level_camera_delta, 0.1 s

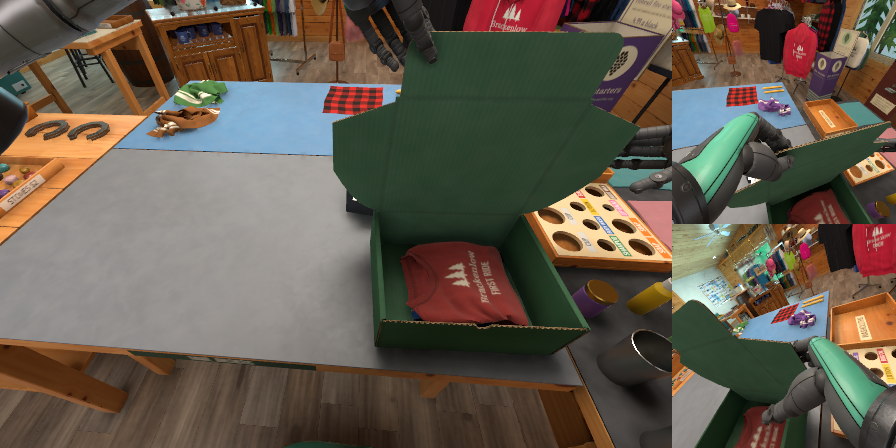R 426 253 359, -90 42 6, 7 0 100, 90, tips 15 -6 125, 21 99 125, 4 99 126, -13 99 122, -27 97 106. L 117 112 414, 64 77 -4, -7 0 -100, 0, tips 16 -38 124, 23 -50 125, 5 -51 125, -12 -50 122, -28 -49 109. Base. Head 6 40. Camera 506, -1 73 69, 100 1 0

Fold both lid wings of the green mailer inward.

R499500496t500500500m500500500r500500500l500502499 L500500499505500500500t503471486i496515493m500507497r501505498
